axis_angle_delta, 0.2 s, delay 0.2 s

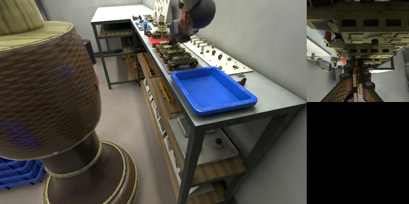R 544 184 841, 2 86 -50, -100 0 -4, 0. Base. Camera 303 -500 1052, 16 77 -62, 97 -23 -4

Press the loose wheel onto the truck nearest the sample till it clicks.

position: -0.3 0.0 -1.4; rotation: -0.91 0.41 -0.02 0.2; gripper: 0.0
base: 0.0 0.0 0.0
